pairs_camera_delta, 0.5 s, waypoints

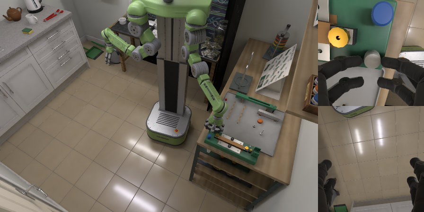R -404 -421 1870, 4 62 79, -61 64 -47, 126, tips 18 -74 147, 18 74 147, -18 74 147, -18 -74 147. L 385 163 1486, 3 62 78, -92 -28 26, 27, tips 18 22 130, 18 -21 131, -18 -19 130, -18 18 130. Base. Camera 1341, -4 -62 -79

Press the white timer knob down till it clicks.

R: position x=+0 y=+0 z=+0 ring ring_x=+0 ring_y=+0 ring_z=+0 | L: position x=+0 y=-3 z=-5 grip=-3 thumb thumb_x=+0 thumb_y=-2 thumb_z=+0 index index_x=+0 index_y=+1 index_z=-1 middle middle_x=+0 middle_y=-1 middle_z=+1 ring ring_x=+0 ring_y=+1 ring_z=+1 | base forward=+0 left=+0 turn_left=+0.0
